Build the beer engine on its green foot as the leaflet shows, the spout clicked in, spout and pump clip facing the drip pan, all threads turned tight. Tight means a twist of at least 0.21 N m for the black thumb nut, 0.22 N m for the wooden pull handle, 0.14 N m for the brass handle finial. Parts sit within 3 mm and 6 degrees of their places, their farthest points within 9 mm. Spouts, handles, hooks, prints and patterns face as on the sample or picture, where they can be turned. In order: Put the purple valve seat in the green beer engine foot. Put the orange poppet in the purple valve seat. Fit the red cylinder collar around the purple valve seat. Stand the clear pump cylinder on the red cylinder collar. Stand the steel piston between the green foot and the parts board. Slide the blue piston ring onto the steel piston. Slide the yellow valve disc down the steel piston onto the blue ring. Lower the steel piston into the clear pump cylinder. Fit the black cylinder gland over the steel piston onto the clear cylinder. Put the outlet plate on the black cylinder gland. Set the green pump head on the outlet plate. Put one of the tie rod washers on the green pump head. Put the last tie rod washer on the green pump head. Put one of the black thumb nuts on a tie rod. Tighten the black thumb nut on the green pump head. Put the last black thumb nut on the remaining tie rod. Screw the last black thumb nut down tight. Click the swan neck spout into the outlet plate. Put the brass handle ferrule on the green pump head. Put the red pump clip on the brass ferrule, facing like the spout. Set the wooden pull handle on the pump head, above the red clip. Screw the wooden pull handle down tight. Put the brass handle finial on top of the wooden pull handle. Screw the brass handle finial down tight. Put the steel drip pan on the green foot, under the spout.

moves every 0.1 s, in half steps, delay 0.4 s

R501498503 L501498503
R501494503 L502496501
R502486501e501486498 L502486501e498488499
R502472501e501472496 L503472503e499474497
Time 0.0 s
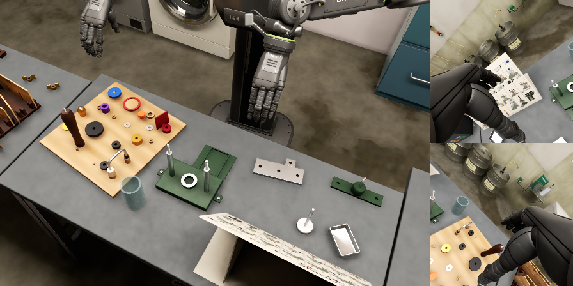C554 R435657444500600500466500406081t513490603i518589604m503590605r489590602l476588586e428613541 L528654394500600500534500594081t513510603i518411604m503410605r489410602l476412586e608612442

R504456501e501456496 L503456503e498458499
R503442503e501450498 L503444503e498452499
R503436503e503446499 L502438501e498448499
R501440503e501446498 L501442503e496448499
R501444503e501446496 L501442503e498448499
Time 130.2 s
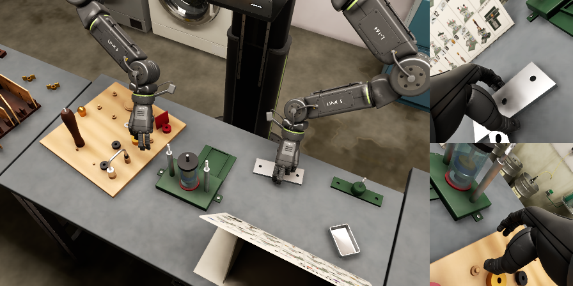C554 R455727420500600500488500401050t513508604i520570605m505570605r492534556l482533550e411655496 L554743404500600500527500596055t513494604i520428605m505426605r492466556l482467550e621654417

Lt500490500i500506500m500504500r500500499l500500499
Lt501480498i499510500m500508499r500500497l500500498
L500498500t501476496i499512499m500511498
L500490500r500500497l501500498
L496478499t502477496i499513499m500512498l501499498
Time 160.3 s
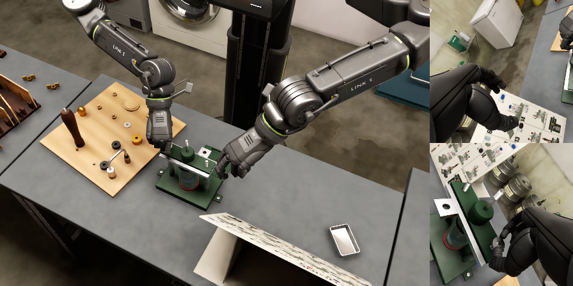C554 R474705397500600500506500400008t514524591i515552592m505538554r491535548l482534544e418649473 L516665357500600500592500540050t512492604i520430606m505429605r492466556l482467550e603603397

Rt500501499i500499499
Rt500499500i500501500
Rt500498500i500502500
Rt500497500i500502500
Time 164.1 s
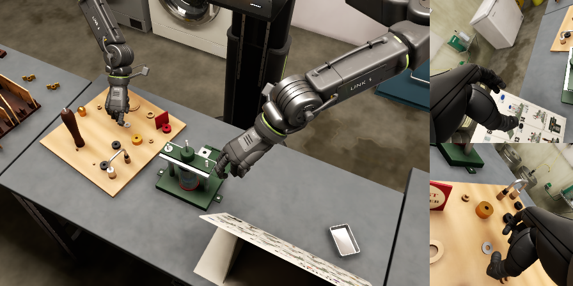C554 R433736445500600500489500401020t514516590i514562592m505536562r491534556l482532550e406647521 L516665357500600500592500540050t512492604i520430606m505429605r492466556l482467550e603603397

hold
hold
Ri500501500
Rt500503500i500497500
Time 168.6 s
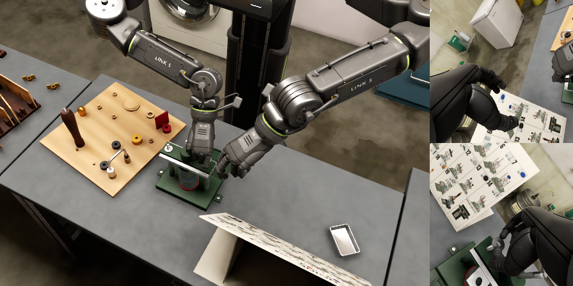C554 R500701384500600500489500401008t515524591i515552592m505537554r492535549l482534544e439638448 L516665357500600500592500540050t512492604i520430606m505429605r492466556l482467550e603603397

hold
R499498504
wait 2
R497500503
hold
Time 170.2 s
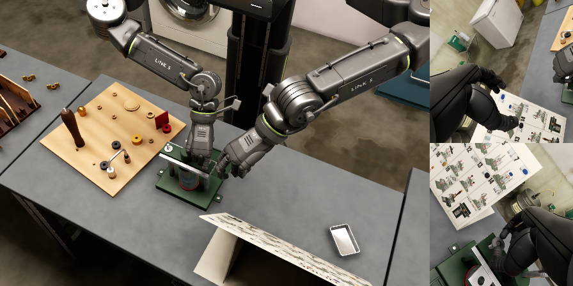C554 R499704384500600500489500401008t515524591i515552592m505537554r492535549l482534544e439640448 L516665357500600500592500540050t512492604i520430606m505429605r492466556l482467550e603603397

R499506504
R499514504
R499516504
R499512502t499503499i500496498
R499506502t500501499i500499499
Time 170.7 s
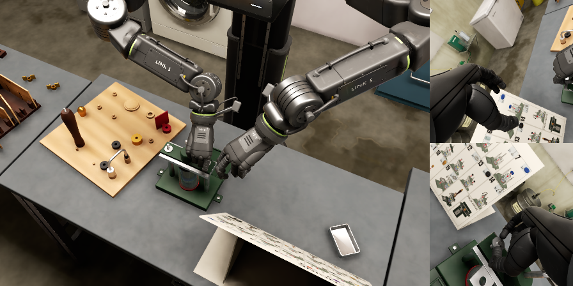C554 R499705384500600500489500401008t515524591i515552592m505537554r492535549l482534544e440641448 L516665357500600500592500540050t512492604i520430606m505429605r492466556l482467550e603603397

Rt500499500i500501500
Rt500498500i500502500
Rt500497500i500502500
Rt499493501i499508500m500499503r500499502l500499502
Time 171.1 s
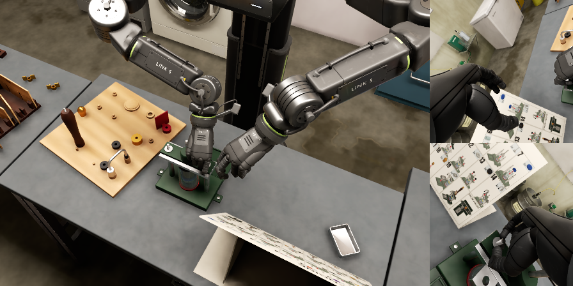C554 R499707384500600500489500401008t515524591i515552592m505537554r492535549l482534544e440642449 L516665357500600500592500540050t512492604i520430606m505429605r492466556l482467550e603603397

Rt499495500i499508500m500500505r500499504l500499503
Rm500499506r500499503
Rt500500499m500500505
Rr500500502l500500501
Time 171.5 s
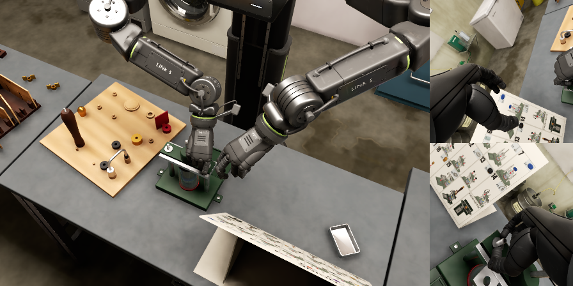C554 R499707384500600500489500401011t515522591i515554592m505537554r492535549l482534544e440642449 L516665357500600500592500540050t512492604i520430606m505429605r492466556l482467550e603603397

R499496504r500500503l500500501
R496478505m500500501r500500502l501500501e497482495
R492456506t499498500i499502499r500500502l501500501
R479426514t499496500i499503499l500500501
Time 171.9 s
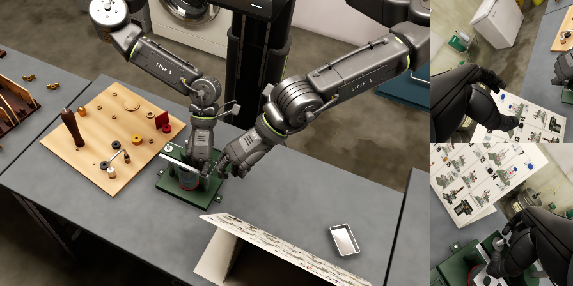C554 R499707384500600500489500401019t514517591i514561592m505536561r492534552l482533547e440642449 L516665357500600500592500540050t512492604i520430606m505429605r492466556l482467550e603603397

R464406522l500500501
R445400533i500502500l500500501e438436529
R430414541
R413452550l500500501
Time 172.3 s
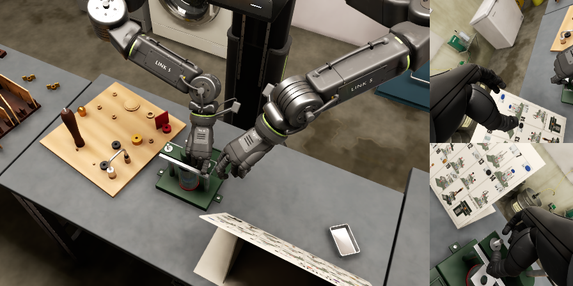C554 R498703385500600499489499401021t514516590i514563592m505536562r492534555l482533548e438638449 L516665357500600500592500540050t512492604i520430606m505429605r492466556l482467550e603603397

R400496556
R397534560
R397556560e435518584
R400566558e444516583
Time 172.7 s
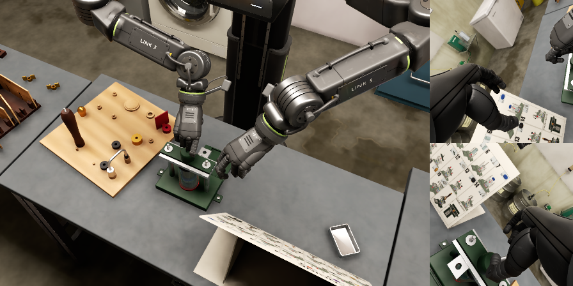C554 R491689389500600499489499401025t513513590i513565591m505536562r492534555l482533549e429630453 L516665357500600500592500540050t512492604i520430606m505429605r492466556l482467550e603603397

R402568557
R404570558
R402570557
R402570557
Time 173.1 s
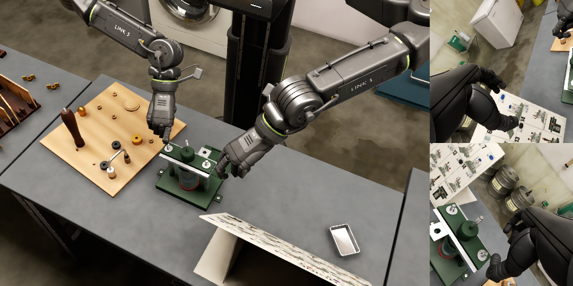C554 R474692398500600499489499401025t513513590i513565591m505536562r492534555l482533550e416631466 L516665357500600500592500540050t512492604i520430606m505429605r492466556l482467550e603603397

R402570557
R405572556e483512568
R407574554e487510561
R415580550e493516548
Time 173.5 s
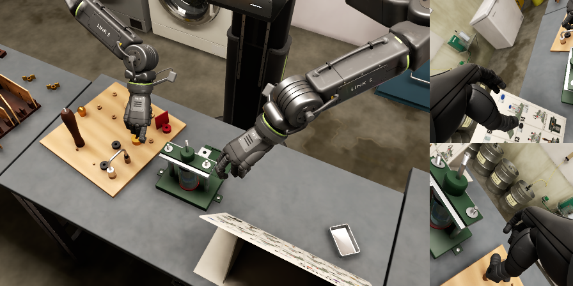C554 R457704408500600499489499401025t513513590i513565591m505536562r492534555l482533550e408634482 L516665357500600500592500540050t512492604i520430606m505429605r492466556l482467550e603603397

R425584543
R445578533
R466562523
R483538513
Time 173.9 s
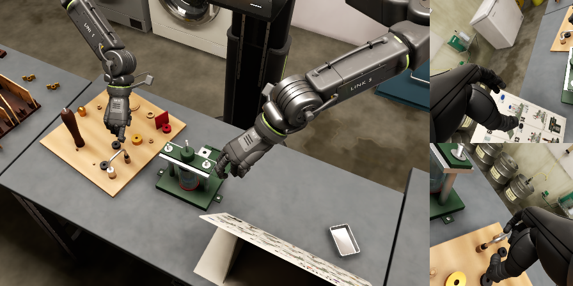C554 R440716417500600499489500401025t513513590i513565591m505536562r492534555l482533550e404636495 L516665357500600500592500540050t512492604i520430606m505429605r492466556l482467550e603603397

R494518506
hold
hold
hold
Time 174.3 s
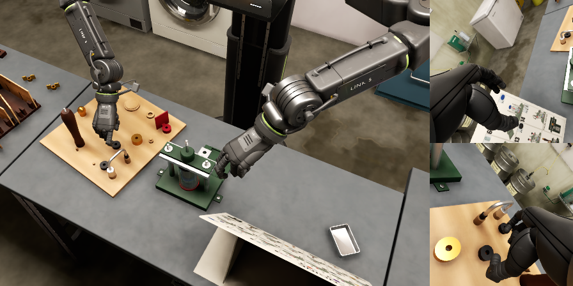C554 R429730423501600500489500401025t513513590i513565591m505536562r492534555l482533550e404641500 L516665357500600500592500540050t512492604i520430606m505429605r492466556l482467550e603603397

hold
hold
R502498501
R504498499
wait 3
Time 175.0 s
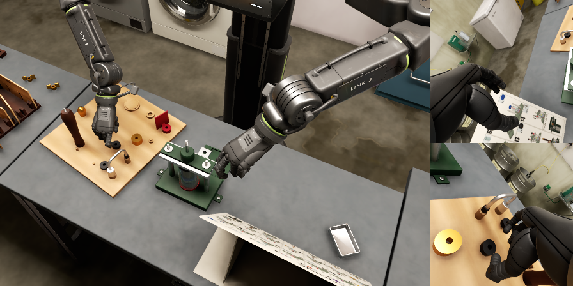C554 R428732423500600500489500401025t513513590i513565591m505536562r492534555l482533550e405642501 L516665357500600500592500540050t512492604i520430606m505429605r492466556l482467550e603603397

hold
Rt500500501i500501502m500500501
Rt501497507i500506508m499501510
Rt502488512i502515513m498512529
Rt500480511i504518510m499537539
Rt499481505i505514504m501549530
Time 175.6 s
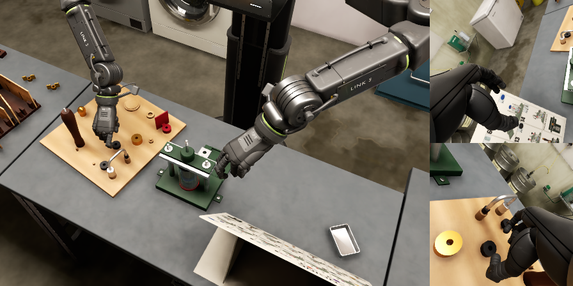C554 R429732423500600500489500401025t513513590i513565591m505536562r492534555l482533550e405642500 L516665357500600500592500540050t512492604i520430606m505429605r492466556l482467550e603603397

Rt499488501i505506501m502539513
Rt499495500i503504500m501521502
Rt499498500
hold
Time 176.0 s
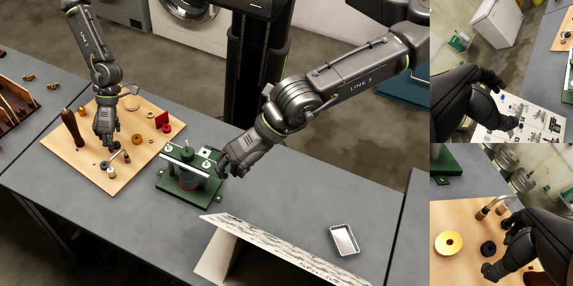C554 R429732423500600500489500401070t514495604i517586605m504568604r492534555l482533550e405642500 L516665357500600500592500540050t512492604i520430606m505429605r492466556l482467550e603603397

R499508502t500509501i500495500m500494499
R501524503t500511501i500490500m500489499
R502534501502502501500t500512501i500490500m500489500
R502534501t500512500i500493499m500488500
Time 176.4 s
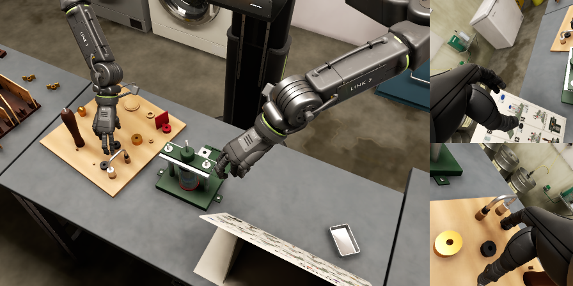C554 R429732423500600500489500401081t513490603i520588605m505589606r492534555l482533550e405642500 L516665357500600500592500540050t512492604i520430606m505429605r492466556l482467550e603603397

R501524503t500512500i500492499m500488500
R499512502t500505500i500489500m500489500
Rt500505500i500497500m500498500
Rt500501500i500499500m500499500
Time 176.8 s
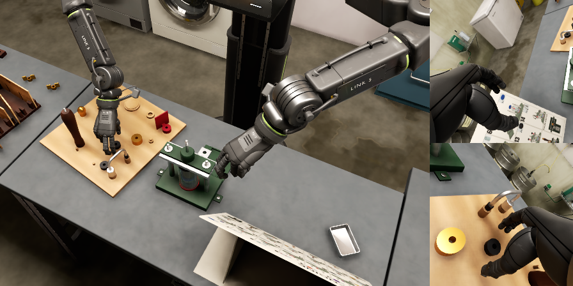C554 R429737423500600500488500401060t513504605i520576606m505576605r492534555l482533550e406646499 L516665357500600500592500540050t512492604i520430606m505429605r492466556l482467550e603603397

Rt500504500i500495500m500495500
Rt500504500i500495500m500495500
Rt500504500i500495500m500495500
Rt500504500i500495500m500495500
Rt500504500i500495500m500495500
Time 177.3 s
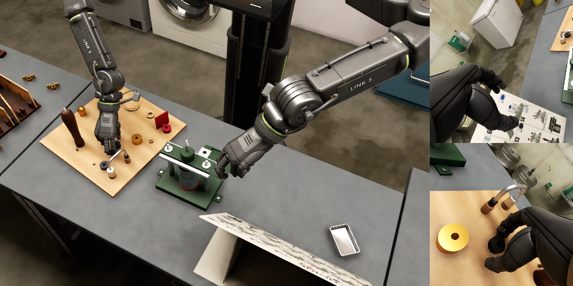C554 R428739423500600500488500401045t513511605i520569605m505568605r492534555l482533550e406647499 L516665357500600500592500540050t512492604i520430606m505429605r492466556l482467550e603603397

Rt500504500i500495500m500495500
Rt500505500i500494500m500495500
Rt500505500i500494500m500495500
Rt500505500i500494500m500495500
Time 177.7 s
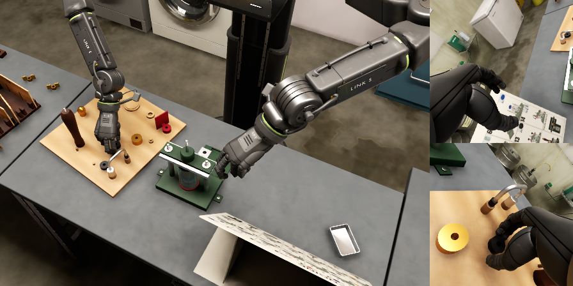C554 R428739423500600500488500401032t513516605i520561606m505560605r492534555l482533550e406647499 L516665357500600500592500540050t512492604i520430606m505429605r492466556l482467550e603603397

Rt500501500i500499500m500497500
Rt500508498i500496499m500498499r500500499
Rt501516495i499493497m500495497r500500497l501500498
Rt502520494i499491497m500492496
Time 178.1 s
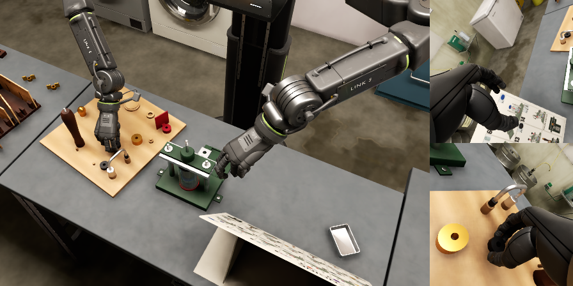C554 R428739423500600500488500401023t513520605i520556606m505555605r492534555l482533550e406647499 L516665357500600500592500540050t512492604i520430606m505429605r492466556l482467550e603603397

Ri499490497
R502492501i498489497m500491497r500500498l500500498
R504482501i498489497r500500498
R507460498500498500500r500500498l500500498
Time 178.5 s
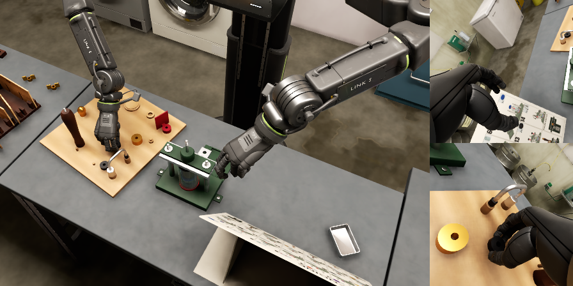C554 R428739423500600500488500401019t513522604i520555605m505554605r492534553l482533548e406647499 L516665357500600500592500540050t512492604i520430606m505429605r492466556l482467550e603603397

R516432495500496500500e486456498
R528406486500494500500r500500498l501501498
R543390478500490500500
R560390469500486500500
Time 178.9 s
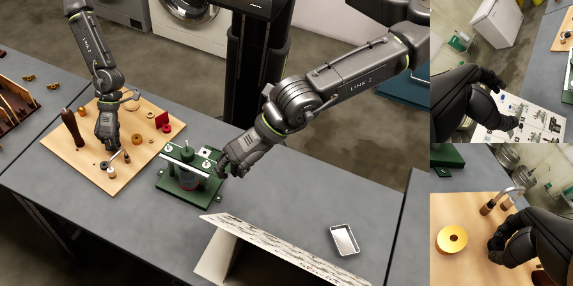C554 R429736423500600500488500401019t513522604i520554606m505553605r492534551l482533546e406645499 L516665357500600500592500540050t512492604i520430606m505429605r492466556l482467550e603603397

R579400458500482500500r500501498l500500498
R594414450500480500500e509460433
R602422444500478500500
R604426443500476500500
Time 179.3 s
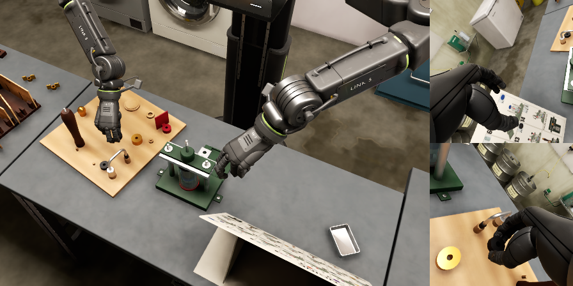C554 R434721420500600500492500400019t513522604i520554606m505553605r492534549l483534545e404638499 L516665357500600500592500540050t512492604i520430606m505429605r492466556l482467550e603603397

R604428443500476500500r499501499l500501500
R604432445500476500500
R604440445500478500500e543472413
R589464453499480497500e543482424
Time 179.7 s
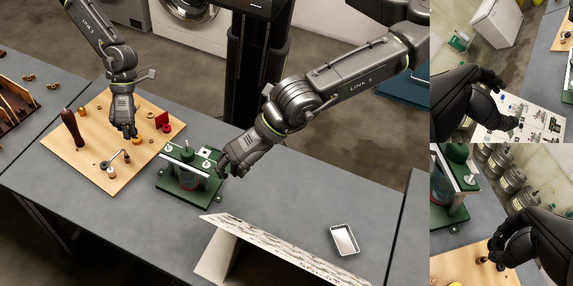C554 R449706411499600500504500400019t513522604i520554606m505553605r492535548l482534543e405631489 L516665357500600500592500540050t512492604i520430606m505429605r492466556l482467550e603603397

R565496466499486497500e538496441
R538514481498492499500e523512467
R516514495e514510481
R504506499e507506492
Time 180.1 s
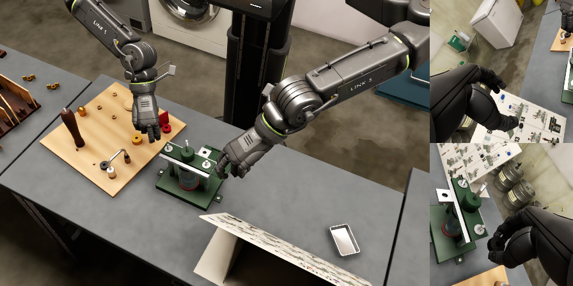C554 R467695401499600500518501402019t513522604i520554606m505553605r491536547l482535543e410626475 L516665357500600500592500540050t512492604i520430606m505429605r492466556l482467550e603603397

Re503504497
hold
hold
R499502502
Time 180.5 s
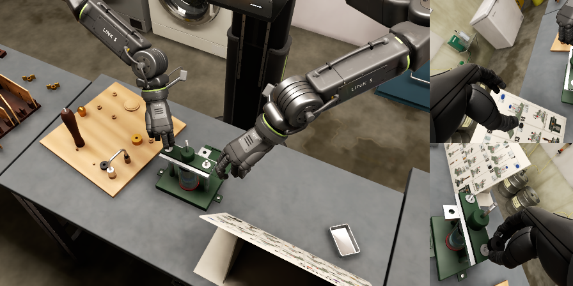C554 R474697397499600500523500403019t513522604i520554606m505553605r491536547l482535543e415626467 L516665357500600500592500540050t512492604i520430606m505429605r492466556l482467550e603603397

R499504502
R499506502
R499508502
R499508502
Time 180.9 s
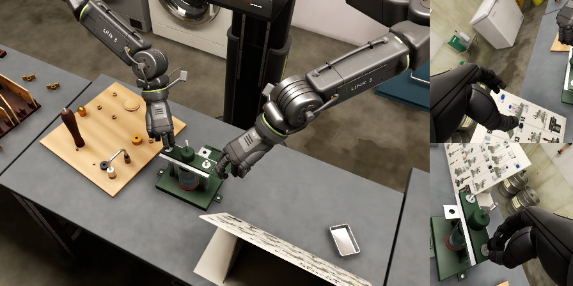C554 R474697397499600500523500403019t513522604i520554606m505553605r491536547l482535543e415626467 L516665357500600500592500540050t512492604i520430606m505429605r492466556l482467550e603603397

R499508502t503519494r500501500
R499510502
R499514504
R499516504
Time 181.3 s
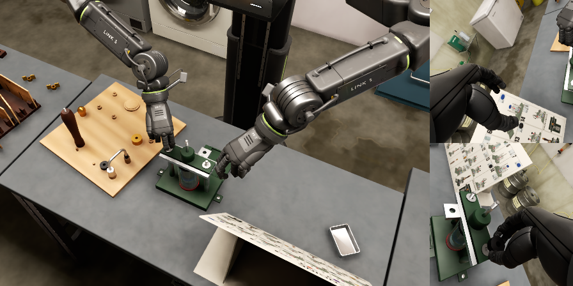C554 R474698397500600500523500403019t513522604i520554606m505553605r491536547l482535543e416627467 L516665357500600500592500540050t512492604i520430606m505429605r492466556l482467550e603603397

R501516503
R501510503
hold
R501502503
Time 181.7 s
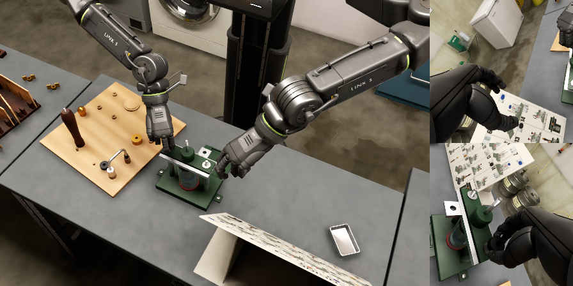C554 R474701397500600500523500403019t514522604i520554606m505553605r491536547l482535543e416629467 L516665357500600500592500540050t512492604i520430606m505429605r492466556l482467550e603603397

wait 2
R501502503500534500500
R501502504500570500500e520534483
R501502504500598500500
R501502504500606500500e546528454
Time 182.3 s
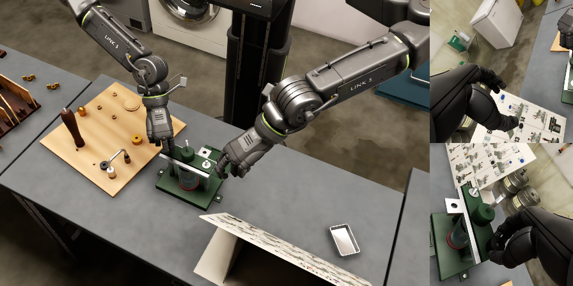C554 R474702397500600499523500403019t514522604i520554606m505553605r491536547l482535543e416630467 L516665357500600500592500540050t512492604i520430606m505429605r492466556l482467550e603603397

R501502504500608500500e559494435
R503502503500602500500t502514496i499492497m500494497e573444416
R501502503499572502500t501505499i500497499m500498499e559438433
R499500502499540502500t501499500i500501500m500499500
